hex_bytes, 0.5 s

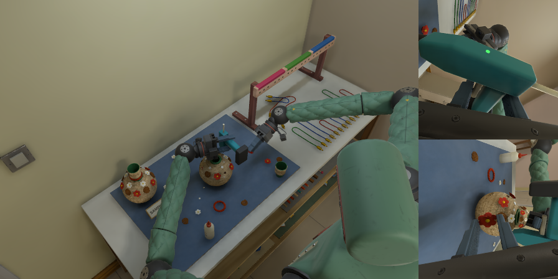R 151 1161 955, -67 50 -55, -28 -85 -44, 30. L 61 1066 922, 96 0 27, -4 -99 14, 45. Base. Camera 2083, -3 75 66, 100 4 0

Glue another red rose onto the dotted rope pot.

50789D94780E811813BC57FA8497EE8098007FF90B800800800
